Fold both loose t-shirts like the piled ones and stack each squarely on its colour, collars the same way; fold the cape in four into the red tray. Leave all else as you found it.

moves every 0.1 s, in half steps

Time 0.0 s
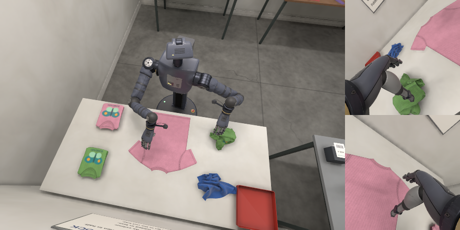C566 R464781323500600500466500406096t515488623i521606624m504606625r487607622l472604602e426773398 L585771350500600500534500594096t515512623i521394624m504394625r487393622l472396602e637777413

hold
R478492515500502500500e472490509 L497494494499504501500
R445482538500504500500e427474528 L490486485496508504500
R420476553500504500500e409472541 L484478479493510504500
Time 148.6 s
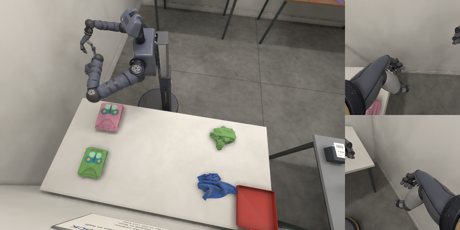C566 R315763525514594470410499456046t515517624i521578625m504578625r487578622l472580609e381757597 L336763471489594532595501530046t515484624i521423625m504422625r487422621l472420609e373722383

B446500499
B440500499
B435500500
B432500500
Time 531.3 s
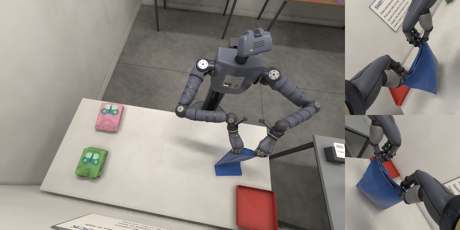C566 R603751302499595468539471412000t516544622i521559624m504559625r487555622l473557610e519732362 L637750298490595470566529570000t517456623i522443626m504445625r487450622l473448609e728725367

R498466473494500500500 L501468473494500500500m500504498l500501500
R501466476494500500500 L501466473494500500500t500491496
R501464479494500500500 L502466474496500502500
R505464483496500502500 L501464476496500502500
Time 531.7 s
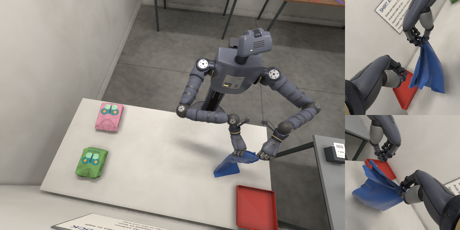C566 R603743297499594465539468414000t516544622i521558624m504559625r487555622l473557610e520728360 L637743292490594467565531569000t516453622i522445626m504448624r487451622l473449609e726723364

R505464486496502502500 L501464479496502502500m501501500
R507462487494504500500 L502462480496504502500
R507462487496506502500 L504464481497504500500r500499500l500498500
R508462488497506500500 L507462481497504500500
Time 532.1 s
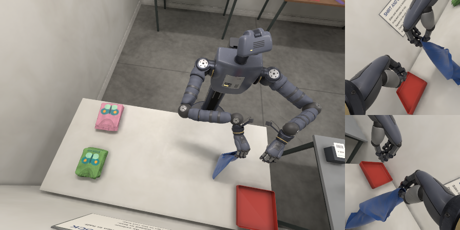C566 R604735294497593462537466414000t516544622i521558624m504559625r487555622l473557610e524724358 L638735287489593465567533567000t516453622i522445626m505448624r487450622l473449609e725721361

R508462488497506500500e517470488 L507462481496506502500e496482493
R510462490496504502500 L507460481496506502500t500501501i499504499m500499501r500499500e496482493
R510460490496504502500 L508460483497506500500t500503501i499503499e494486492
R511460488497506500500 L508460483497506500500t500503501i499502499e493488490
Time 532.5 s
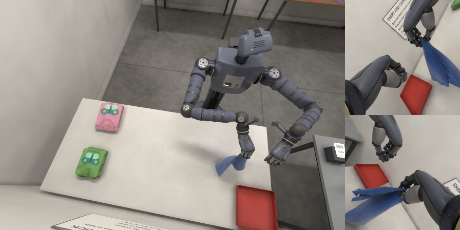C566 R606727291495592460534464413000t516544622i521558624m504559625r487555622l473557610e527718355 L639727283487592463569535563000t515455623i521445626m505447625r487449622l473447609e724718360

R511460488497506500500 L509462481497506500500i500503499e493490490
R511458488497506500500 L509460481496506502500i500503499e494486492
R511458491497506500500 L509458484t500499500
R513458493496506502500 L511456486497504500500
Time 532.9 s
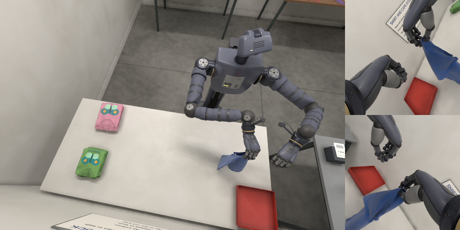C566 R609718288493591459530463412000t516544622i521558624m504559625r487555622l473557610e532712353 L641718279485591462572537559000t515457623i521446625m505447625r487449622l473447609e722715358

R513458493496506502500 L511456486497506500500
R514458491497506500500 L512460487497506500500
R515456492497504500500 L512458487496506502500
R517456494496504502500 L514458488496506502500
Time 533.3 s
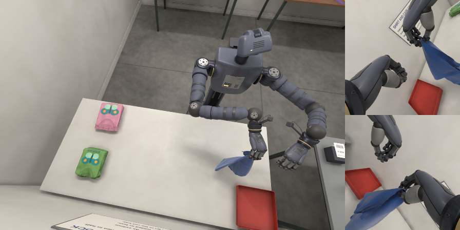C566 R612709287491590457527461412000t516544622i521558624m504559625r487555622l473557610e538706352 L644709276482590460574539555000t515457623i521446625m505447625r487449622l473447609e721712356

R511466497 L511466491
R506484500500502500500 L504482496
R500496500500502500500
hold
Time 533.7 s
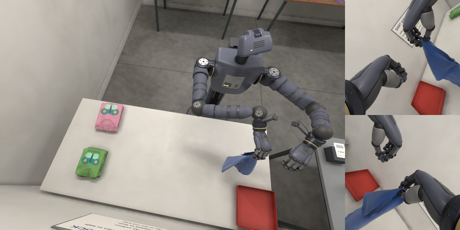C566 R613704286489589457525460412000t516544622i521558624m504559625r487555622l473557610e541703352 L645704275482590460575539554000t515457623i521446625m505447625r487449622l473447609e720711355

hold
hold
hold
hold
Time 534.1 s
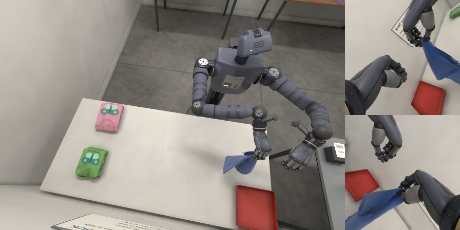C566 R613704286489589456525460412000t516544622i521558624m504559625r487555622l473557610e541703352 L645704275482590460575539554000t515457623i521446625m505447625r487449622l473447609e720711355

hold
hold
hold
hold
